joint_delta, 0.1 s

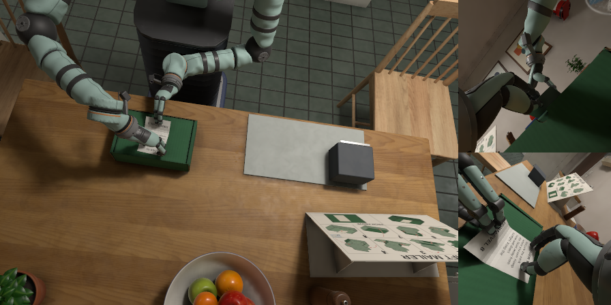R joints 63 34 -55 83 96 -67 -6, 529 -20 89, -1 0 -100, 27 96 0, 36, tips 12 15 104, 18 63 105, 3 64 105. L joints 18 10 -61 99 -65 -75 108, 443 -17 93, 88 -1 -47, -47 6 -88, 0, tips 12 -35 103, 18 -42 105, 5 -43 104. Torso joints 233. Base. Camera 849 133 977, -35 8 -93, -11 99 12

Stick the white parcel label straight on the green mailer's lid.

R493495499494491509492501t500500500i500500500m500500500 L500501500501501501499500t501480490i498519489m500507496 B500500500
